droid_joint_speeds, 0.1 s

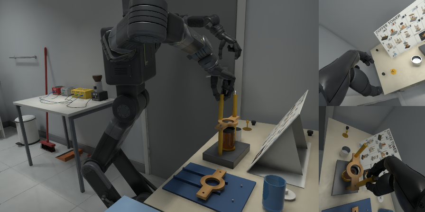R joints 108 54 -116 128 62 -48 51, 401 -135 287, 1 -1 -100, 82 58 0, 9, tips 15 33 124, 24 56 125, 5 59 125, -10 44 56, -22 42 51. L joints -29 118 36 115 97 -49 28, 450 289 417, 0 0 -100, -95 30 0, 70, tips 15 -4 124, 24 -89 126, 6 -90 126, -10 -40 66, -22 -39 59. Torso joints 374. Base. Camera 370 -1037 503, -23 94 -27, 97 23 -5

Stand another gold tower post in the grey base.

[0.00, 0.00, 0.00, 0.00, 0.00, 0.00, 0.00, 1.00, 0.000, 0.000, 0.000, 0.000, 0.000, 0.000, 0.000, 0.000, 0.000, 0.000, 0.000, 0.000, 0.000, 0.000, 0.000, 0.00, 0.00, 0.00, 0.00, 0.00, 0.00, 0.00, 0.27, 0.000, 0.000, 0.000, 0.000, 0.000, 0.000, 0.000, 0.000, 0.000, 0.000, 0.000, 0.000, 0.000, 0.000, 0.000, 0.000, 0.000, 0.000, 0.00]
